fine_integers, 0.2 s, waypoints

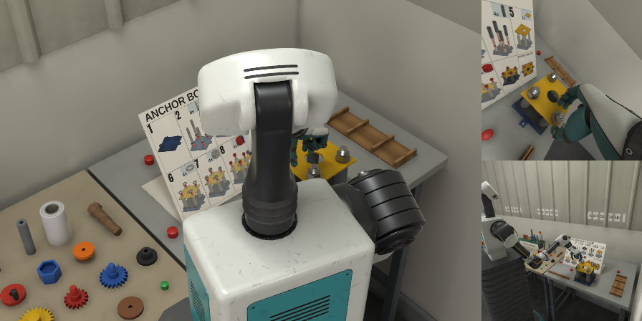R 521 -330 202, 0 0 -100, 51 -86 0, 43, tips 15 18 124, 24 76 125, 7 76 126, -10 41 66, -21 39 60. Base. Camera -539 243 1237, 70 -28 -66, -39 -92 -2
52064,-33004,20173,30277,8282,-1,4291,1485,1776,12411,2370,7555,12525,664,7578,12553,-1011,4063,6620,-2117,3879,5982,0,0,0

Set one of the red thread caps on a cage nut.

53692,-29335,20085,29408,11025,-4,4329,1505,1793,12412,2398,7564,12545,655,7519,12532,-1016,4073,6572,-2091,3920,5945,-7,-1,-2
